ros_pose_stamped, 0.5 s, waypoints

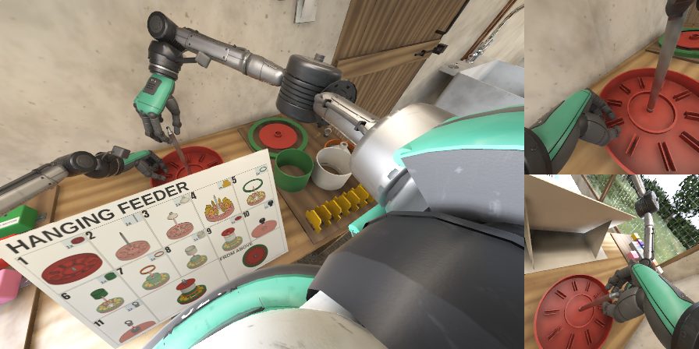R 526 -33 198, -2 3 -100, -53 85 3, 22, tips 15 29 124, 24 66 125, 6 65 125, -10 40 66, -22 40 59. L 568 46 28, -22 -36 -91, -87 48 2, 5, tips 15 -32 124, 16 -61 125, 6 -43 74, -10 -40 66, -22 -39 60. Base. Head -31 50. Camera 89 -40 517, 50 -33 -80, -52 -85 3
right_pose: {position: {x: 0.5264, y: -0.0328, z: 0.1985}, orientation: {x: 0.278, y: -0.961, z: -0.015, w: 0.007}}
right_gripper: {position: 0.0219}
right_thumb: {thumb_x: 0.0151, thumb_y: 0.0287, thumb_z: 0.1240}
right_index: {index_x: 0.0242, index_y: 0.0658, index_z: 0.1251}
right_middle: {middle_x: 0.0060, middle_y: 0.0653, middle_z: 0.1254}
right_ring: {ring_x: -0.0097, ring_y: 0.0398, ring_z: 0.0657}
right_little: {little_x: -0.0215, little_y: 0.0396, little_z: 0.0594}
left_pose: {position: {x: 0.5679, y: 0.0462, z: 0.0282}, orientation: {x: 0.497, y: -0.841, z: 0.102, w: 0.189}}
left_gripper: {position: 0.0052}
left_thumb: {thumb_x: 0.0149, thumb_y: -0.0321, thumb_z: 0.1243}
left_index: {index_x: 0.0155, index_y: -0.0615, index_z: 0.1254}
left_middle: {middle_x: 0.0064, middle_y: -0.0431, middle_z: 0.0742}
left_ring: {ring_x: -0.0103, ring_y: -0.0403, ring_z: 0.0661}
left_little: {little_x: -0.0217, little_y: -0.0390, little_z: 0.0598}
base: {forward: 0.0000, left: 0.0000, turn_left: 0.000}
head: {pan: -0.549, tilt: 0.878}

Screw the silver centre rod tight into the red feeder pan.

right_pose: {position: {x: 0.5275, y: -0.0329, z: 0.1977}, orientation: {x: 0.263, y: -0.965, z: -0.015, w: 0.007}}
right_gripper: {position: 0.0074}
right_thumb: {thumb_x: 0.0152, thumb_y: 0.0343, thumb_z: 0.1241}
right_index: {index_x: 0.0240, index_y: 0.0580, index_z: 0.1252}
right_middle: {middle_x: 0.0060, middle_y: 0.0555, middle_z: 0.1255}
right_ring: {ring_x: -0.0098, ring_y: 0.0398, ring_z: 0.0651}
right_little: {little_x: -0.0211, little_y: 0.0395, little_z: 0.0587}
left_pose: {position: {x: 0.5678, y: 0.0462, z: 0.0279}, orientation: {x: 0.497, y: -0.840, z: 0.102, w: 0.190}}
left_gripper: {position: 0.0053}
left_thumb: {thumb_x: 0.0147, thumb_y: -0.0322, thumb_z: 0.1244}
left_index: {index_x: 0.0152, index_y: -0.0615, index_z: 0.1253}
left_middle: {middle_x: 0.0064, middle_y: -0.0441, middle_z: 0.0742}
left_ring: {ring_x: -0.0098, ring_y: -0.0403, ring_z: 0.0659}
left_little: {little_x: -0.0215, little_y: -0.0390, little_z: 0.0599}
base: {forward: 0.0001, left: 0.0001, turn_left: 0.000}
